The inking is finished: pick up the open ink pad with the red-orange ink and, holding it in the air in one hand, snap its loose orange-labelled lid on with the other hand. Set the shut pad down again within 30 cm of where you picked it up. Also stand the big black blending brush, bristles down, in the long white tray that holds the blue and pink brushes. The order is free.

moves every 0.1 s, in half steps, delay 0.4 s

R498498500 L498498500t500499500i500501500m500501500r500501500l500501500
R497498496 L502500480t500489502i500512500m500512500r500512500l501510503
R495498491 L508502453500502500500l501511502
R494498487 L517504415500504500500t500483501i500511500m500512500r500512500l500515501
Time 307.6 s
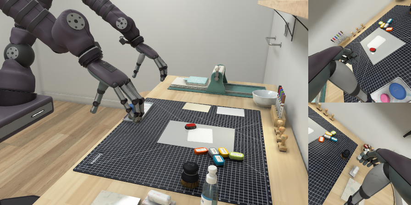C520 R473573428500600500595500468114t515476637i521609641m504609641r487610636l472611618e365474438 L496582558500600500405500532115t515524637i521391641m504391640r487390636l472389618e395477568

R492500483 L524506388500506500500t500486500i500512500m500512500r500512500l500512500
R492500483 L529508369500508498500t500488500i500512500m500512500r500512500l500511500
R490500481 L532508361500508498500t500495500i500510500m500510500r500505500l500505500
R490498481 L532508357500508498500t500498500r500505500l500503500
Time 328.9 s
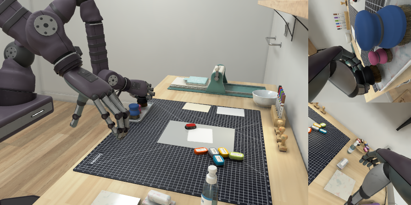C520 R465573405500600500595500468114t515476637i521609641m504609641r487610636l472611618e358474427 L490616582518555581402501522038t516487640i522434641m504434641r488440636l473437620e426495556

Lt500509500i500488500m500489500l500483500
Lt499504500i500493500r500488500l500488500
Lt499499500l500493499
L498488500t499503500i500495500m500494500r500491499l500492500
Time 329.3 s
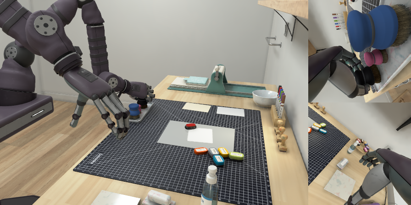C520 R465573405500600500595500468114t515476637i521609641m504609641r487610636l472611618e358474427 L490618582518555581402501522043t516489640i521432641m504432641r488438636l473435621e427497556

L498470500
L498448500
L498428500r500498500
L498416500
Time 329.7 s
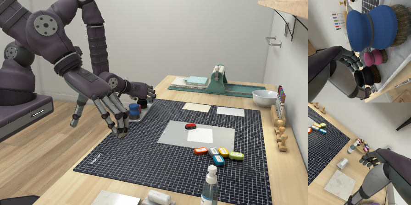C520 R465573405500600500595500468114t515476637i521609641m504609641r487610636l472611618e358474427 L490618582519555581402501522061t515496640i521421641m504421641r488422636l473420621e428497556

L498414500
L498430500
L498456500
L498478500
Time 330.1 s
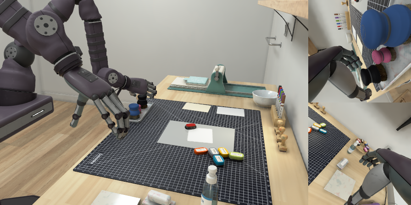C520 R465573405500600500595500468114t515476637i521609641m504609641r487610636l472611618e358474427 L490611582519556581402501522070t515500640i521416641m504416641r488415636l473413621e423492558

hold
hold
hold
hold
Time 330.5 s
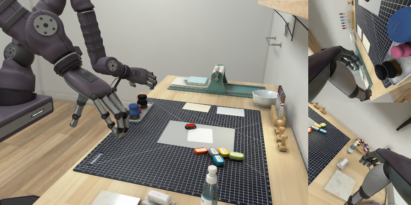C520 R465573405500600500595500468114t515476637i521609641m504609641r487610636l472611618e358474427 L490600582519556581402501522070t515500640i521416641m504416641r488415636l473413621e413485560

Lt501503500i499496500m500506498r500501500
Lt500510501i497488501m500524487r500516495l499508500
Lt500518499i495480500m501544462r502545472l500535491
Lt500519498i495480499m502540447r503549454l502553468
Lt501513497m502522456r503533448l505543448
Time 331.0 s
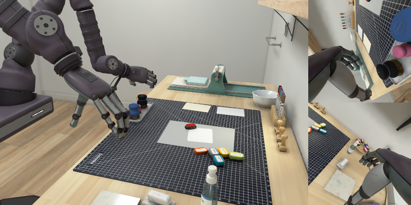C520 R465573405500600500595500468114t515476637i521609641m504609641r487610636l472611618e358474427 L490599582519555581402501522070t515500640i521416641m504416641r488415636l473413621e412484560

Lt500507498r502510467
Lm500501493r501502485l503503476
Lm500500498r500500493l502500493
Lr500499494l501499495
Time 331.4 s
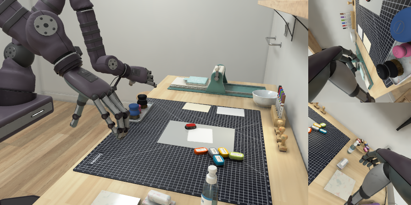C520 R465573405500600500595500468114t515476637i521609641m504609641r487610636l472611618e358474427 L490599582519555581402501522078t515521639i516394641m506463594r490464598l473460600e413485560

Ri499500500m500492500r500498500 Lr500499496
Ri497500500m500463493r500475500l499490505
Ri495500500m501438470r501441483l499455506
Ri495500500m502442450r503431452l503424481
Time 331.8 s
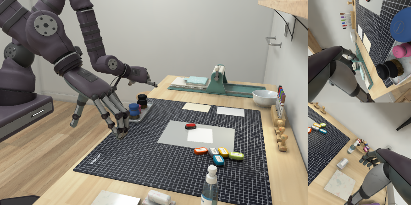C520 R465573405500600500595500468114t515476637i521609641m504609641r487610636l472611618e358474427 L490599582519555581402501522082t515525637i515391640m506465580r491469573l478469565e413485560

Rm502465450r504452439l506435448
Rr503481460l505470443
Rm501497489r501497485l503496468
Rm500499496r500500493l501502488
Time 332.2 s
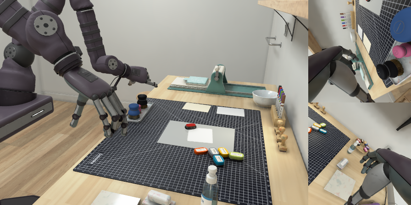C520 R465573405500600500595500468092t515475637i517609641m505557622r488564627l471579627e358474427 L490599582519555581402501522082t515525637i515391640m506465580r491468570l478468563e413485560

R500500502502500498500t500505502i500494500l501501495 L500498498t500495502i499506500
R506504515515500496500t500511502i500488500m500500499 L514496484498508504500t500489502i499512500
R516508530529500492500t500511502i500488500 L529496465493516507500t500489502i500512500
R523512543540500487500t500513501i500488500l500500499 L545494449486526512500t500487500i500512500
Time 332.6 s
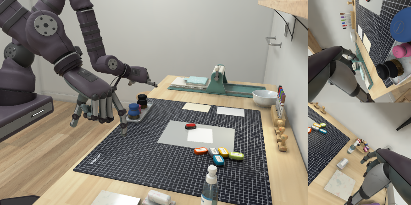C520 R465573405500600500595500468082t515475637i515609641m506535581r491532576l477531567e358474427 L490599582519555581402501522082t515525637i515391640m506465580r491468570l478468563e413485560

R526514548544500483500t500512500i500488500 L554494438484532514500t500488500i500512500
R528516550546500484500t500511500i500488500 L561496433482534516500t500488500i500512500
R528516552548500484500t500509500i500490500 L563498429482536516500t500488500i500512500
R530516552548500484500t500505500i500495500 L565500430482536516500t500488500i500512500
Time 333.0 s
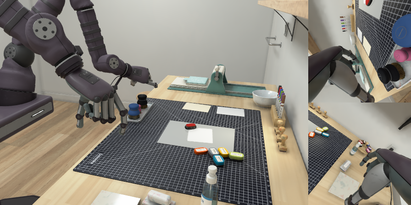C520 R467574408502600509595501468064t515487640i515597641m506535580r491532571l478532563e359474425 L493599579521558579404499527065t515513640i515403640m506465580r491468570l478468563e412484560

R530516552548500484500 L566500428482536516500t500489500i500512500
R530514552548500484500t500510500i500490499m500500498r500500497l500500498 L568502428482536516500t500492500i500505500
R528516552548500484500t500501500i500496500m500500499r500500499l501500500 L568502428482536516500t500502500
R530516552548502484500t500511500i501487498m500500497r500500497l500500498 L570502428480536516500t501499500i501507499m500500498r500500499l500500499
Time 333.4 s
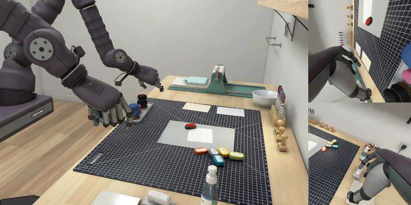C520 R472576418511593534595501469044t515500640i515583641m506535580r491532571l478532563e361478417 L503599568529567568411494545041t515498640i515419641m506465580r491468570l478468563e412484561

R529516554548502484500t500496500i500505501m500500501r500500501l500500501 L570502426480536516500t500502500i500502500m500500499r499500500l500501500
R529518554549500482500 L572502426480536516500t500497500m500500501r500500501l500501500
R529518554549500482500r500500502 L572504426480536516500t500497500i500502500m500500501r500500501l500499500
R529520556551500482500i500503500m500500501 L572508428480536514500t501488499i501512497m500500497r500499497l500499498
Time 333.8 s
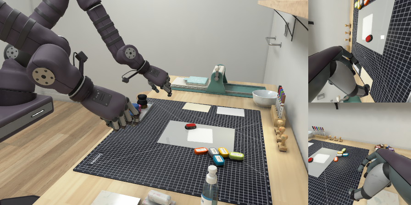C520 R477579427518580557595501469035t515506640i515576640m506535579r491532569l478532562e363486404 L515601555535576555422491562031t515491640i515426641m506465580r491468570l478468563e415487564

R531520558550502484500 L570512428480536514500t500498500i500503500m500500499r500500499l500499500e556566503
R530522562550500484500 L569518432480536516500i500495501m500500501
R532522567548500484500 L567526432480536516500t499505500l500501501
R533526575549500482500 L560544441482534514500r500500501e566574454
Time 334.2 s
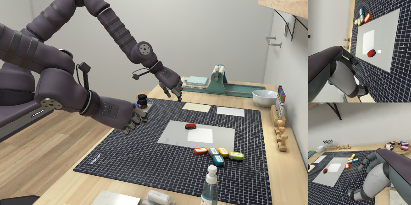C520 R483581437525561575595500469039t515503640i515580641m506535579r491532570l478532562e366501388 L526602542537584540437491577026t515488640i515431640m506465580r491468571l478468562e422495569

R534526583546502484500 L546560453484530512500e563582462
R531526589544502485500 L528572471487524508500i500499500e551580480
R526524584538502489500 L514570488489518505500
R517516561525502491500 L504550499
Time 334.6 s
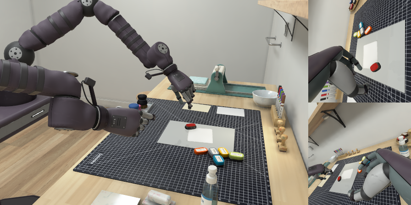C520 R489584448529536589595501469040t515503640i515581641m506535580r491532570l478532562e370525375 L538606530535591524454495589025t515487640i515430641m506465580r491468570l478468563e431506567

R508508533 L500526500
hold
hold
L498500500500500500500
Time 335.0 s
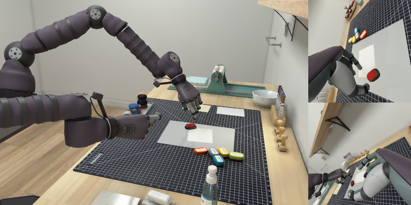C520 R494587462531513594595501469040t515503640i515581641m506535580r491532570l478532562e376554373 L542617525532594513466499594026t515488639i515428641m506465580r491468570l478469562e440518563

hold
L496508500500502500500i500501500
L494524497500504500500
L492536497
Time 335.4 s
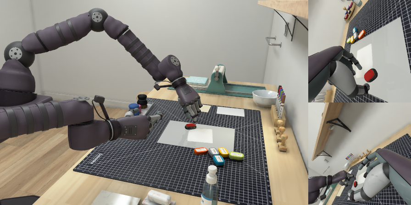C520 R495587465532509594595500468040t515503640i515581641m506535580r491532570l478532562e377562374 L543620525533594511468500595026t515488639i515428641m506465580r491468570l478469562e441521564

L494540497t500499500
L496530498
L498518500
R498498500
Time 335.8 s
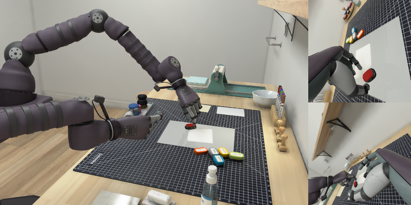C520 R495587465532509594595500468040t515503640i515581641m506535580r491532570l478532562e377562374 L542622525532594511469500595026t515488639i515429641m506465580r491468570l478469562e441522564

hold
Lt500496500i500504500
L498502500500500502500
Lt500496500i500504500
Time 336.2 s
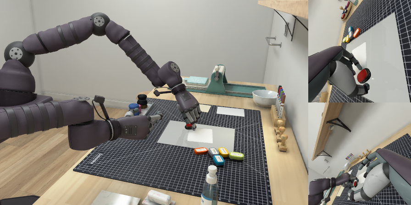C520 R495587465532509594595500468040t515503640i515581641m506535580r491532570l478532562e377562374 L542627525533594511469500595025t515487639i515430640m506465580r491468570l478469562e442525565

Lt500496500i500505500
Li500505500
Lt500496500i500505500
Lt500496500i500506500
Li501506500
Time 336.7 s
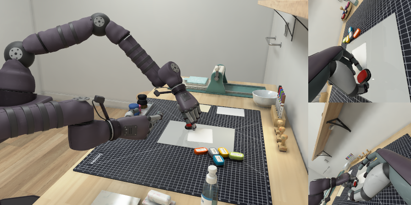C520 R495587465532509594595500468040t515503640i515581641m506535580r491532570l478532562e377562374 L542627524532594510469500595021t515484639i515432641m506465580r491468570l478469562e443525564

L497502506t500499500i501503499
Lt500495499i501508497m500500498r500500499l500499499
Lt501490498i502513496m500500496r500500496l500500497
Lt501489498i502513496l500500497
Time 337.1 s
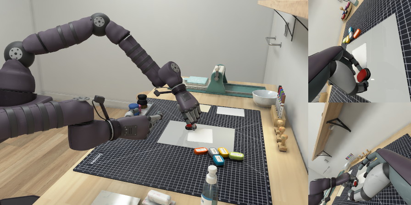C520 R495587465532509594595500468040t515503640i515581641m506535580r491532570l478532562e377562374 L542626524532594510469500595016t515480639i514434641m506465580r491468570l478469562e443525564

L498490502m500500496r500500496l500499497
L498472502500502500500i501512497m500500496r500499496l500499497
L496444501t501491498i501510497m500500496l500499497
L496414500500506500500t500494499i500507498m500500496r500499497l500499497
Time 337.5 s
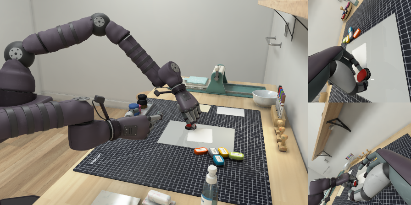C520 R495587465532509594595500468040t515503640i515581641m506535580r491532570l478532562e377562374 L542627524532594510469500595014t515479639i515435640m506465578r491468569l478468561e443525564

L484396486500510500500t500495500i500506499m500500496r500499497l500499497e473438491
L462388469500518500500t500495499m500499498l500499498e466424486
L438394450500526500500r500499500l500499500e458418483
L419406435500532500500i501506498
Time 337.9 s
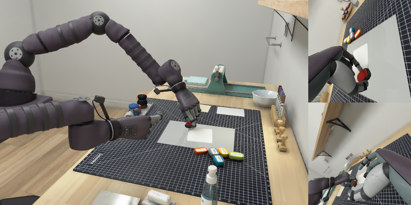C520 R495587465532509594595500468040t515503640i515581641m506535580r491532570l478532562e377562374 L542623525532594510470500595014t515479639i515436640m506465573r491467563l478467557e442523564

L407420424500536500500t501493499i501507498r500499500
L400432417500540500500t501492499i501508498m500500499r500499499l500500499
L396442412500540502500t501490498i501509497m500499498r500499498l499499498
L394448410500540502500t500489498i501510497m500499497r500499498
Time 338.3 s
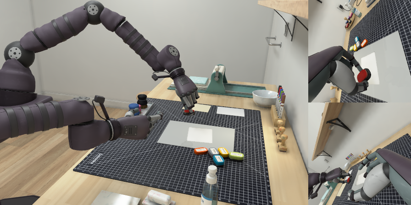C520 R495587465532509594595500468040t515503640i515581641m506535580r491532570l478532562e377562374 L538607521533594507478500598015t515480640i515436641m506464570r491466561l478466554e436511562

L399452407500538502500t500489498i501511497r500499498l500499498
L401454403500538502500
L410460398500536502500t501489498m500500499r500500499l500500499
L421470393500530500500t501490498i501510497
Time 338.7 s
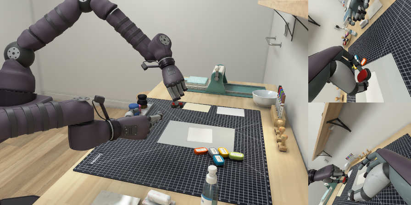C520 R495587465532509594595500468040t515503640i515581641m506535580r491532570l478532562e377562374 L522595507535594500499500600015t515480640i515437641m506464569r491465560l477465554e429500560

L436482397500524500500t501493499i501507498
L453490409500518500500t500495499i500505498m500500502r500501501l500501501
L470496436m500501503r500501502l500501502
L484498464m500501503r500501503l500501503
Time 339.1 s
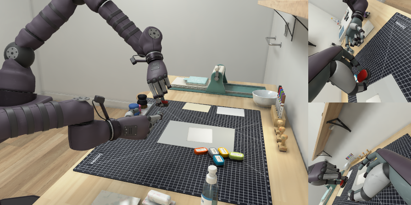C520 R495587465532509594595500468040t515503640i515581641m506535580r491532570l478532562e377562374 L507588492533594493520500598015t515479640i515437641m506463566r491464558l477465552e423493557

L492498485m500501502
L497498496
hold
hold
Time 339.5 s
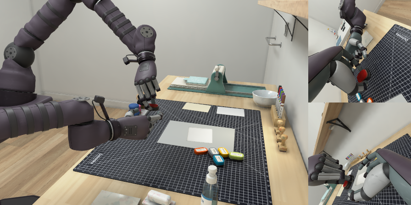C520 R495587465532509594595500468040t515503640i515581641m506535580r491532570l478532562e377562374 L498586476532594490531500595016t515480640i515437641m506463568r491465559l477466553e423491552

R504500519496498500500t500503500i500499500
R509502537492496501500t500507499i500494499m500500499r500500499l500500499
R514504548t500501500i500499500m501500500r500500501l500500501
R513504544t500506500i500494499m500500499r500500499l500500499
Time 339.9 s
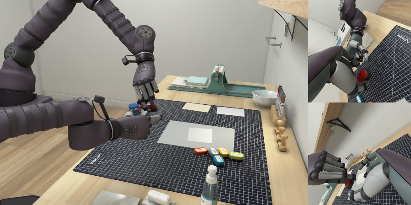C520 R495587465532509594595500468040t515503640i515581641m506535580r491532570l478532562e377562374 L497586474532594489532500595015t515480640i514437640m506464570r491465561l477466555e423491551

R508502529t500498500i500501500m500500501r500500501l500500501
R502500514498500500500
hold
Rt500503500i500495500
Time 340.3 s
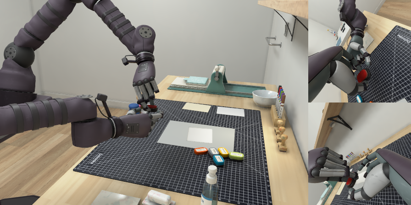C520 R496588469530512595595499470034t515507640i515577640m507535579r491532570l478532562e381559376 L497586474532594489532500595015t515480640i514437640m506464570r491465561l477466555e423491551

Ri500495500
Rt500504500
Rt500503500i500496500
Ri500496500
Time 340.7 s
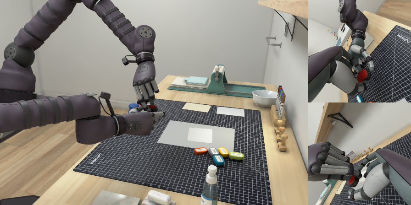C520 R497589473530513595595499470036t515506640i515578640m507535580r491532571l478532563e384558378 L497586474532594489532500595015t515480640i514437640m506464570r491465561l477466555e423491551

Rt500499500i500501500
Rt500507499i501492498m500500498r500500498l500500498
R498498502t501517498i502482495m500500496r500500496l500500497
Rt501525496i502474492 Lt499496499i501504499m500500501
Rm500500496r500500496l500500497 Lt500499500i501501500
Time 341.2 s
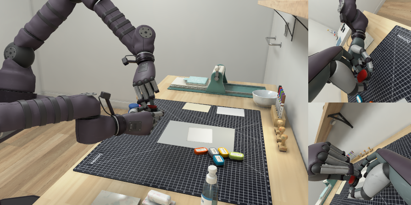C520 R497589473530513594595499470028t515510640i515572641m507535580r491532571l478532563e384558378 L497586474532594489532500595015t515480640i514437640m506464570r491465561l477466555e423491551

Rt502526495i502473491m500500496r500501496l500501497 Lt500501500i500499500m500500499
Rm500500496l500501497 Lt500503500i499497500m500500499
Rm500500496r500501497l500501497 Lt500505500i499495500
Rm500500496r500501497l500501497 Lt500506500i500494500m500501505r500502504l500501503
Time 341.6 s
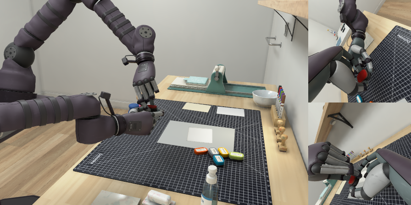C520 R497589473530513594595499470026t515512640i515570640m507535577r491532567l478532560e384558378 L497586474532594489532500595015t515480639i515437640m506464570r491465561l477466555e423491551

Lt500504500m500501507r500502506l501502505
Rm500501496r500501497l500501497 Lm500500508r500502506l501501505
L498494500t500501500m500500505r500501505l500501504
Rr500501498l499501498 L498478500m500500503
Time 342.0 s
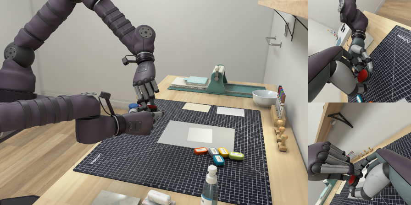C520 R497589473530513594595499470026t515512640i515570640m507535571r491533562l478533556e384558378 L497586474532594489532500595021t515484640i514432641m506464569r491465561l477466555e423491551

Rm500501498r500502498l499501499 L500460504m500500502
L505444523500494500500r500500501l500500501
L514442546500488500500
L538464565500480500500
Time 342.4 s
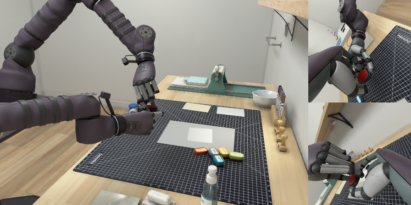C520 R497589473530513594595499470026t515512640i515570640m507536567r491535559l478534553e384558378 L497585474532594489532500595026t515487640i515429641m506465578r491468569l478468561e423491551

L560496568500474500500
L583532545500470500500
L597554516500468500500
L602566487500470500500
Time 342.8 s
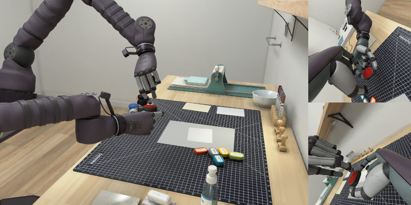C520 R497589473530513594595499470026t515512640i515570640m507537565r491537557l477535552e384558378 L499578478533594491528500596026t515488640i515429641m506465580r491468570l477468563e419488552

L602570471500470498500e575574451
L602574460500470498500e573582445
L600576456500470498500
L598578456500472498500
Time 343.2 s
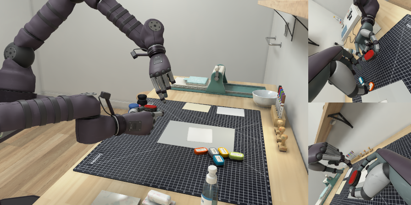C520 R497589473530513594595499470026t515512640i515570640m507537565r491537557l477535552e384558378 L513582485533594496512500599026t515488640i515429641m506465580r491468570l477468563e423491551

L592584455500474498500
L580592460498474498500
L565600466499476496500
L541598477499482496500
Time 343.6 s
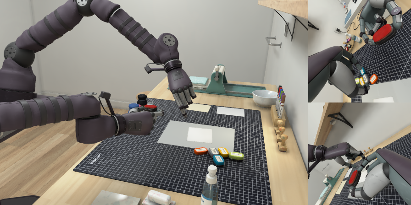C520 R497589473530513594595499470026t515512640i515570640m507537565r491537557l477535552e384558378 L529594480533594502496500600026t515488640i515429641m506465580r491468570l477468563e434504543

L520590488500488498500e524572489
L507562495e517550496
L500532500500496498500
hold
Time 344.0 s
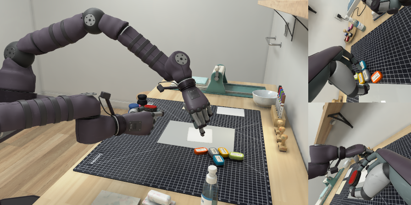C520 R497589473530513594595499470026t515512640i515570640m507537565r491537557l477535552e384558378 L542609474532594506482500598026t515488640i515429641m506465580r491468570l477468563e443519532

Rt501526495i503474492l500501500
hold
hold
L498498500
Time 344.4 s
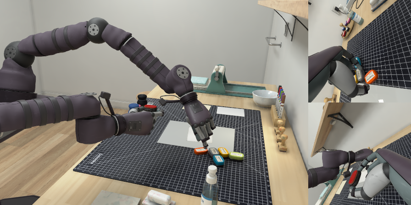C520 R497589473530513594595499470026t515512640i515570640m507537565r491537557l477535552e384558378 L544619473533594508478500597026t515488640i515429641m506465580r491468570l477468563e446528530

L498502500
L498516502
L498532502500498500500
L498540504
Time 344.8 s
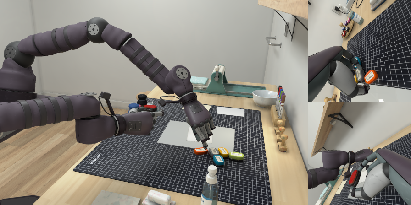C520 R497589473530513594595499470026t515512640i515570640m507537565r491537557l477536552e384558378 L544620473533594508477500597026t515488640i515429641m506465580r491468570l477468563e446528530

L498538502
L498524502
hold
hold
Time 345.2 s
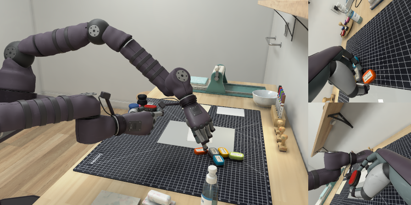C520 R497589473530513594595499470026t515512640i515570640m507537565r491537557l477536552e384558378 L544623473533594508477500597026t515488640i515429641m506465580r491468570l477468563e446529530

Lt500495500i500505500
hold
L498502502
Lt501496500i501505500
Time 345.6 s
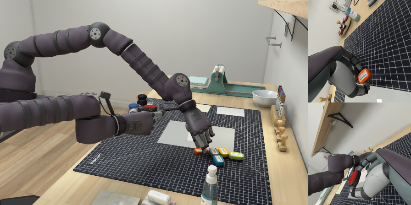C520 R497589473530513594595499470026t515512640i515570640m507537565r491537557l477536552e384558378 L544627473533594508477500597026t515488640i515429640m506465580r491468570l477468563e447532531

Lt501496500i501505500
Lt501496500i501505500
Lt500496500i500506500
Lt500496500
Lt500496499i500505498
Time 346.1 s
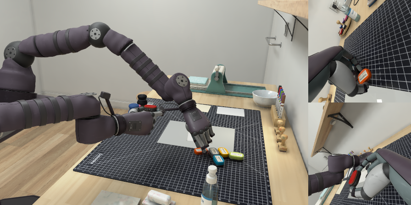C520 R497589473530513594595499470026t515512640i515570640m507537565r491537557l477536552e384558378 L544627473533594508477500597019t515483640i515434641m506465580r491468570l477468563e447532531

Lt501489498i502512496m500500497r500499497l500500497
Lt502482496i503519493m500500496r500500496
Lt502481496i503520493m500500496r500500496l500499497
L498500502t501480495i502521492m500500496r500499496l500499497
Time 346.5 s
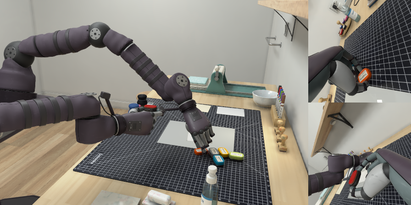C520 R497589473530513594595499470026t515512640i515570640m507537565r491537557l477536552e384558378 L544626473533594508477500597015t515480640i514436642m506465580r491468570l477468563e447532531

L496484501m500500496r500499496l500499497
L496464501500502500500m500500496l500499497
L498432502t502484496i502518494m500500496r500499497l500499497
L494408503500504500500t501490498i501512496m500500496r500499497l500499497
